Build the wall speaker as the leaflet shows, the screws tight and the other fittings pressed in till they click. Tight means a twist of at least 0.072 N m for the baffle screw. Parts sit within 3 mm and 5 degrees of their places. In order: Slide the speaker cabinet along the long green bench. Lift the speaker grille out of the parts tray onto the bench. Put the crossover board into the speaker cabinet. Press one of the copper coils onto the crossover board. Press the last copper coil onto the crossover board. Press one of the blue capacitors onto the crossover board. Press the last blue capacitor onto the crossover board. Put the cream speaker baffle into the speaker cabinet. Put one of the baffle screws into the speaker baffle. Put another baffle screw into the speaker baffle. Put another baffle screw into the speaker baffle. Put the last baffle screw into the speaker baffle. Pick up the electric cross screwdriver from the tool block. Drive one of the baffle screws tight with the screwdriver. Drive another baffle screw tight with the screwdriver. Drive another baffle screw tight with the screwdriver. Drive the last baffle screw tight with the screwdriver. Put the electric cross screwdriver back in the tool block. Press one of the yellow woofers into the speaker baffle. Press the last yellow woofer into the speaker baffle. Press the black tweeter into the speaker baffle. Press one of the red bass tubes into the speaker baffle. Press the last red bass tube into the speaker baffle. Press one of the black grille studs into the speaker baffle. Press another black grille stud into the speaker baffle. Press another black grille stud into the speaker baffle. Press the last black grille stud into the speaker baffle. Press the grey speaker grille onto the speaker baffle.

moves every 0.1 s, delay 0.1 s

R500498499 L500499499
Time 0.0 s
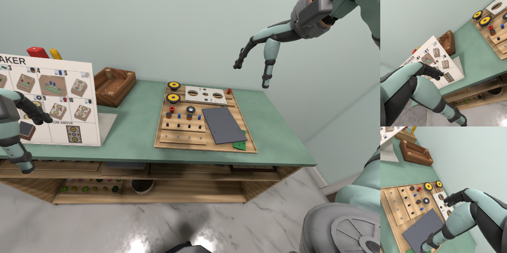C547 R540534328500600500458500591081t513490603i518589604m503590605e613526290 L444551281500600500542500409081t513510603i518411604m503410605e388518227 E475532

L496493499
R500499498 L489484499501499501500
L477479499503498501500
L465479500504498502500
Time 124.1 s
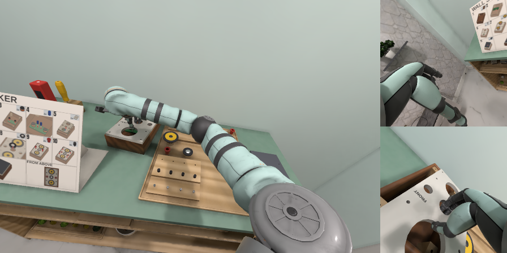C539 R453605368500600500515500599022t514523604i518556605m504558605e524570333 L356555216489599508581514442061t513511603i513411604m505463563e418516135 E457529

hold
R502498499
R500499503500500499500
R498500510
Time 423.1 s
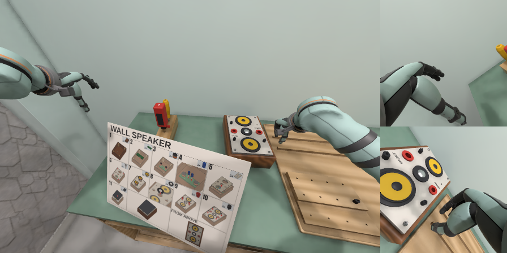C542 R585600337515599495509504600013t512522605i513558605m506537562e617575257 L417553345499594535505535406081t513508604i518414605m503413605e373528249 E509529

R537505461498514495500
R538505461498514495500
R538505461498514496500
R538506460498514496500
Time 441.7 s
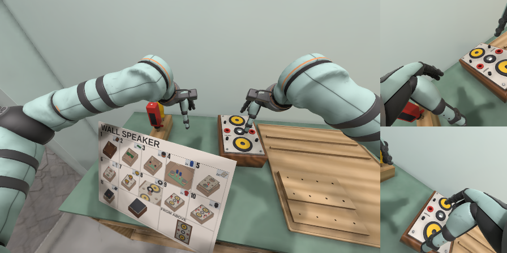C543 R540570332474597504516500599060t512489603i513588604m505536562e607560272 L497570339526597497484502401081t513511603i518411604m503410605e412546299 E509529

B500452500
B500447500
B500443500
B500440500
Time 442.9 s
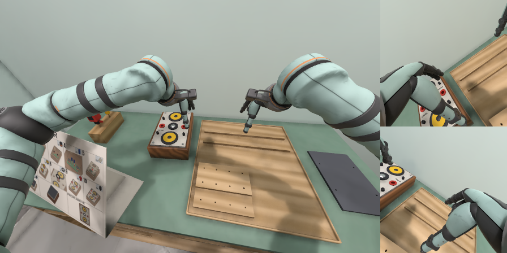C543 R540570332474596504516500599060t512489603i513588604m505536562e606560273 L496570339526597497484502401081t513511603i518411604m503410605e410546299 E509529

B500435500
B500438500
B500442500
B500447500
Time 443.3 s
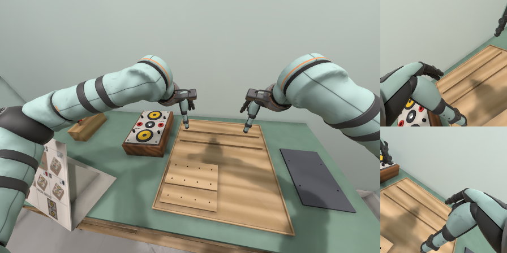C543 R540570332474596504516500599060t512489603i513588604m505536562e606560273 L496570339525597497484502401081t513511603i518411604m503410605e410546299 E509529

B500451500
B501457500
B501463500
B500469500
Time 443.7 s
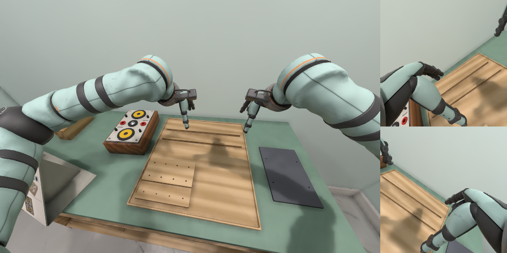C542 R540570332474596504516500599060t512489603i513588604m505536562e605560273 L496570339525597498484502401081t513511603i518411604m503410605e410546299 E509529

B500475501
B500482500
B500489500
B500495500
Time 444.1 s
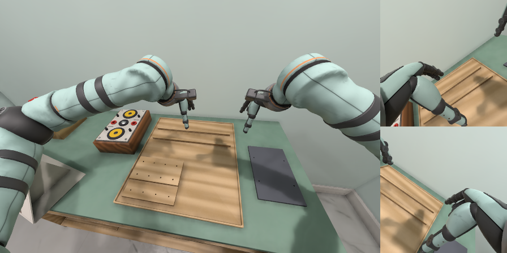C542 R540570332474596504516500599060t512489603i513588604m505536562e605560273 L496570339525597497484502401081t513511603i518411604m503410605e409546299 E509529

hold
hold
hold
hold
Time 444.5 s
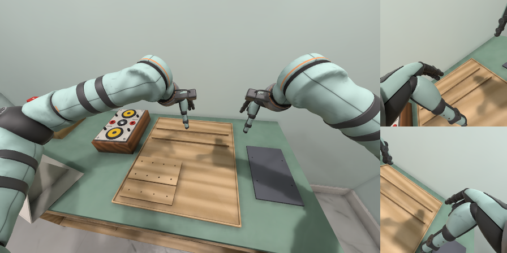C543 R540570332474596504516500599060t512489603i513588604m505536562e606560272 L496571339526597497484502401081t513511603i518411604m503410605e411546299 E509529

hold
R510497496 L510497497
R520498494 L520499494
R530510492 L530510491
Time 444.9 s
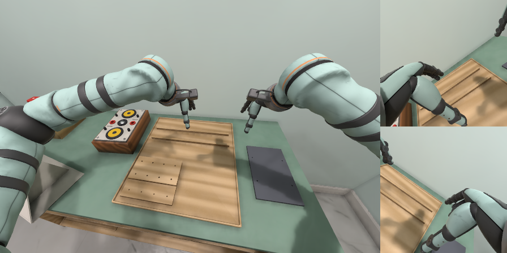C543 R542570332474596504516500599060t512489603i513588604m505536562e608560271 L498570338526597497484502401081t513511603i518411604m503410605e412545300 E509529

R538523490 L538522490
R541530489 L541529490
R540532489e520526465 L541532489
R539532490 L540532489
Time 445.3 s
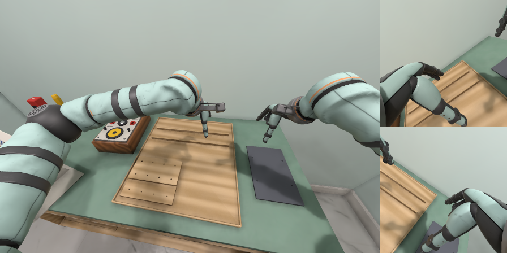C543 R557579328474596504516500599060t512489603i513588604m505536562e618566259 L514579335525597497484501401081t513510603i518411604m503410605e425549304 E509529

R539532490 L539531489
R539532489 L538531489
R539531489 L538532490
R539532490e506517468 L539532490
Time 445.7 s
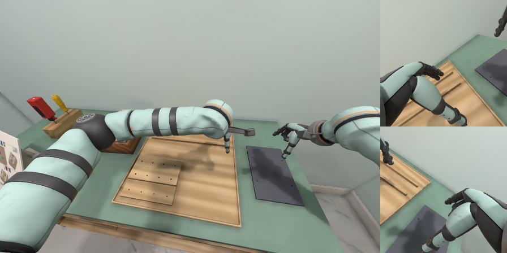C543 R577596324474596504516500599060t512489603i513588604m505536562e627576238 L534596330525597497484501401081t513510603i518411604m503410605e446560306 E509529

R538533490 L539532490
R536533490 L536534491
R532533491 L532534492
R522530493 L523530494
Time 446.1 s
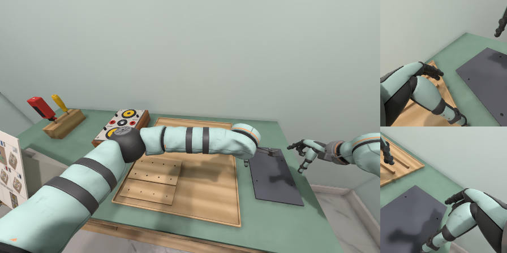C542 R592609320473596504516500599060t512489603i513588604m505536562e628581227 L549610327525597497484501401081t513510603i518411604m503410605e459567303 E509529

R513524496 L512524496
R505513498 L504513498
hold
hold
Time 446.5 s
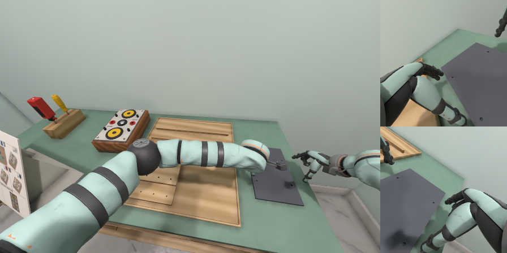C542 R600620319474596504516500599060t512489603i513588604m505536562e627585222 L557621325525597497484501401081t513510603i518411604m503410605e466573299 E509529

R499498499
hold
Li499500500m500506500
Li498500500m500528496
Li496500500m501547478
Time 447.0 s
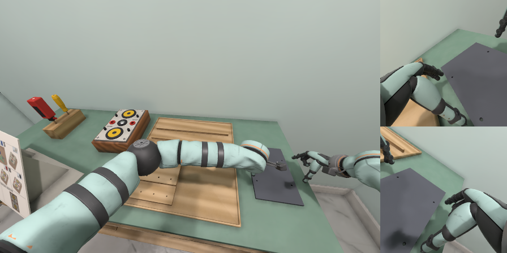C542 R600621319474596504516500599060t512489603i513588604m505536562e627585222 L557621326526597497484502401081t513510603i518411604m503412605e466573299 E509529

Li496500500m502542464
Lm503523467
Lm501507481
Lm500502493
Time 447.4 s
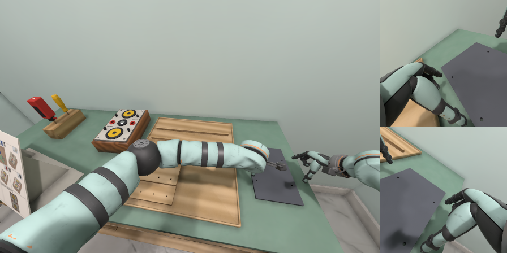C542 R600621319474596504516500599060t512489603i513588604m505536562e627585222 L557621326526597497484502401062t513510603i513410604m505462572e466573299 E509529

Lm500501495
hold
R499499499 L499499499m500500498
R498506500 L498507499
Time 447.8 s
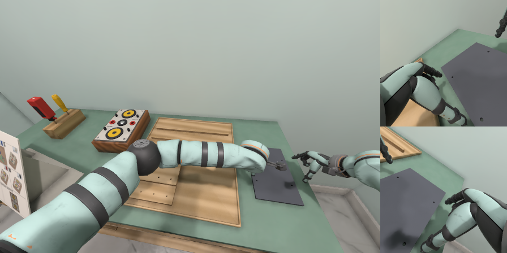C542 R600621319474596504516500599060t512489603i513588604m505536562e627585222 L557621326526597497484502401061t513510603i513411604m505464563e466573299 E509529

R498515500 L497516499
R498520500501500499500 L498520499
R498520499 L499518500
R497512499 L500511499
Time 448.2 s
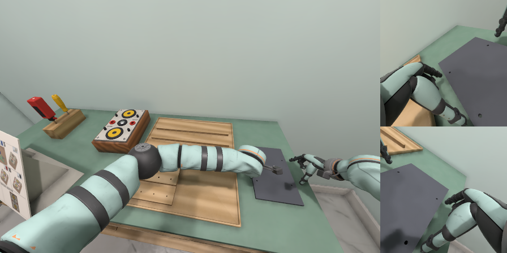C542 R599627319474597504516500599060t512489603i513588604m505536562e625589222 L556627326525597497484502401061t513510603i513411604m505464563e466577298 E509529

R496502500 L502503498
R495498500 L503499498
R495498500 L503498498
R495498500t501500500 L503498498
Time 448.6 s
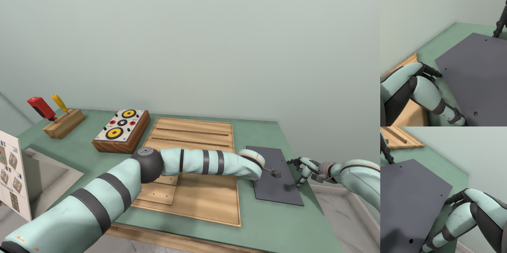C542 R598630319475597505516499599061t512489603i513588604m505536562e624591222 L557630326525597497484502401061t512510603i513411604m505464563e468578297 E509529

R494498500 L504498498
Rt504501501 Lt503500500
Ri503501500 Li503501501
Rt506501501i504501500 Lt506500501i504501501
